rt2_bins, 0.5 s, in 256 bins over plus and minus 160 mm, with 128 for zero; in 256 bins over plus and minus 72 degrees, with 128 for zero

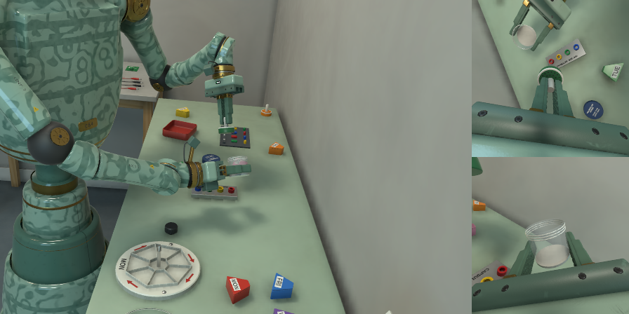R 481 222 121, 55 83 -2, 69 -44 57, 51. L 360 316 202, 38 -31 -87, -91 7 -42, 11. Base. Camera 1002 -742 688, -44 78 -44, 84 53 11

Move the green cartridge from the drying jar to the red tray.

0 128 128 128 128 128 128 159 54 184 111 138 140 124 255 128 128 128
